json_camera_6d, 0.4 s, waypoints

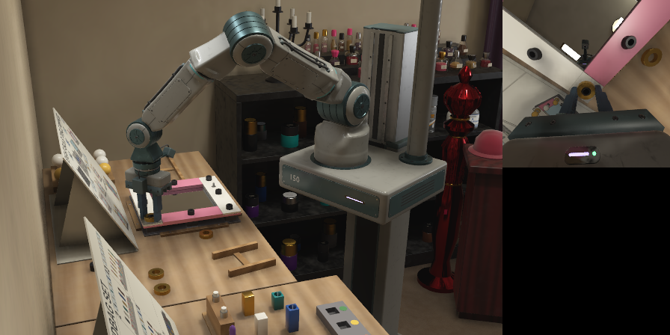R -259 121 1620, 1 93 36, 88 16 -44, 33. Base. Camera 760, 0 -93 -37
{"arm": {"position": [-0.259, 0.121, 1.620], "rotation": [0.466, -0.326, 0.822, 0.885, 0.161, -0.437], "gripper": 0.033}, "base": [0.000, 0.000, 0.000]}

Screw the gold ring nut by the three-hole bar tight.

{"arm": {"position": [-0.260, 0.120, 1.620], "rotation": [0.178, -0.360, 0.916, 0.984, 0.062, -0.167], "gripper": 0.045}, "base": [0.000, 0.000, 0.001]}
